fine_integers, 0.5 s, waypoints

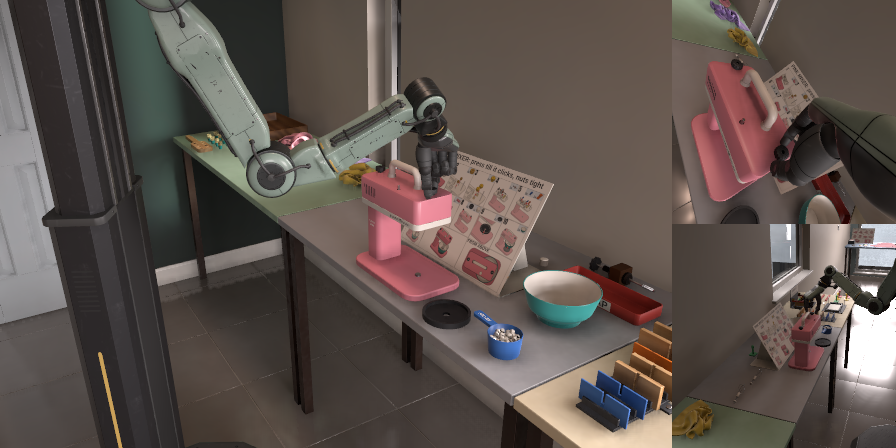R 598 170 1071, 1 -1 -100, 42 91 0, 16, tips 20 32 149, 21 81 150, 8 53 86, -13 49 79. Base. Camera 405 -1178 1549, -2 92 -39, 100 1 -3
59757,16969,107076,6693,30583,-108,1620,1967,3173,14859,2057,8104,15014,826,5301,8595,-1320,4853,7896,0,0,0

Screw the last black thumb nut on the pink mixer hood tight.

59795,17006,107031,8120,30311,-99,0,2338,6905,13435,2687,4542,13595,834,5226,8273,-1319,4859,7330,-3,0,-2
